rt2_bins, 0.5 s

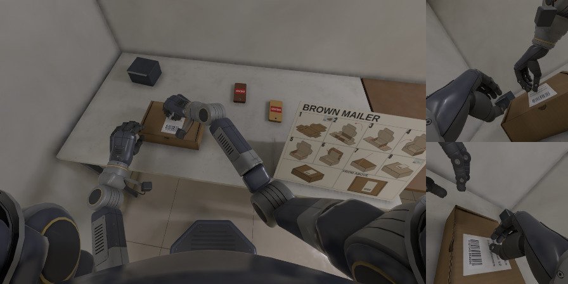R 550 171 95, 25 34 -91, 53 73 42, 6, tips 15 36 125, 21 56 125, 4 56 125, -13 58 122, -28 60 109. L 442 253 139, 81 -9 -57, -57 7 -82, 19, tips 15 -30 124, 20 -63 126, 4 -63 125, -12 -64 121, -28 -66 110. Base. Head 0 60. Camera 99 2 680, 50 0 -87, 1 -100 0

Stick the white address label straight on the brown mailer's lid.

0 97 133 124 128 128 128 240 128 130 128 128 128 128 128 128 128 128 128 128 128 128 128 128 128 128 128 128 128 205 128 128 128 128 128 128 128 128 128 128 128 128 128 128 128 128 128 128 128 128
